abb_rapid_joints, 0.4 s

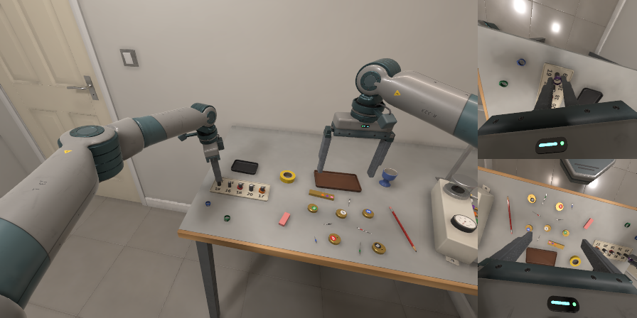R joints 91 34 -79 83 -91 102 -130, 689 -219 1063, 0 0 -100, 0 100 0, 128. L joints 85 21 -94 52 95 -76 -41, 799 184 902, 4 -13 -99, 95 33 0, 22. Torso joints 727. Camera 145 12 1469, 80 11 -59, 14 -99 0
T_ROB_R: MoveAbsJ [91.2,33.6,-79.0,83.2,-90.5,101.6,-130.2], vmax, fine, tool0;
T_ROB_R: g_MoveTo 128.0;
T_ROB_L: MoveAbsJ [85.2,21.0,-94.2,52.1,95.3,-76.5,-40.6], vmax, fine, tool0;
T_ROB_L: g_MoveTo 21.5;
Set_torso [727.5];

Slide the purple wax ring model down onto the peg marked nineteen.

T_ROB_L: MoveAbsJ [85.0,21.2,-94.2,52.5,95.0,-76.1,-40.4], vmax, fine, tool0;
T_ROB_L: g_MoveTo 19.2;
